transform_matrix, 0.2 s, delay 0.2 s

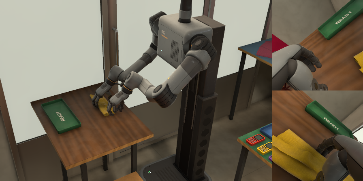R 408 -290 15, 0 -1 -100, 100 0 0, 75, tips 17 2 123, 28 91 124, 6 96 124, -13 40 66. L 415 -77 93, 0 -1 -100, -100 -3 0, 41, tips 17 -18 124, 26 -75 125, 6 -75 125, -13 -40 66. Base. Camera 1033 1303 1187, -40 -74 -53, -88 47 1
right matrix: 0.002 1.000 0.003 0.408 1.000 -0.002 -0.010 -0.290 -0.010 0.003 -1.000 0.015; gripper: 0.075; thumb: 0.017 0.002 0.123; index: 0.028 0.091 0.124; middle: 0.006 0.096 0.124; ring: -0.013 0.040 0.066
left matrix: 0.031 -1.000 0.001 0.415 -0.999 -0.031 -0.008 -0.077 0.008 0.000 -1.000 0.093; gripper: 0.041; thumb: 0.017 -0.018 0.124; index: 0.026 -0.075 0.125; middle: 0.006 -0.075 0.125; ring: -0.013 -0.040 0.066
base: 0.000 0.000 0.000

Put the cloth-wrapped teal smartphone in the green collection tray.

right matrix: 0.002 1.000 -0.008 0.406 1.000 -0.002 -0.009 -0.291 -0.009 -0.008 -1.000 0.011; gripper: 0.058; thumb: 0.017 0.009 0.124; index: 0.028 0.087 0.125; middle: 0.006 0.089 0.125
left matrix: 0.031 -1.000 0.000 0.415 -0.999 -0.031 -0.007 -0.078 0.007 0.000 -1.000 0.093; thumb: 0.017 -0.019 0.124; middle: 0.006 -0.076 0.125; ring: -0.013 -0.041 0.066
